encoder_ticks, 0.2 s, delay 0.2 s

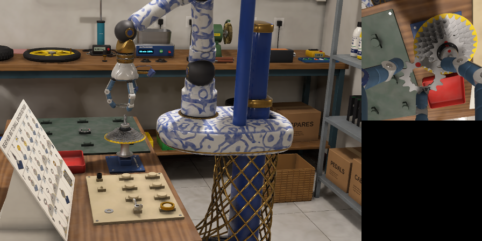R joints -87 15 -63 116 15 58 -30, 376 192 195, 0 -1 -100, 68 73 0, 57, tips 0 -36 147, 32 18 147, -31 18 147. Torso joints 518. Base. Camera 602 2030 689, -22 -93 -28, -98 21 4
1060,2218,1336,3372,2222,2703,1704,57,0,-36,147,32,18,147,-31,18,147,518,0,0,2048

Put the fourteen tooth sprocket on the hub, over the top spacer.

1079,2296,1389,3317,2295,2710,1717,54,0,-35,147,31,18,147,-30,18,146,518,0,0,2048
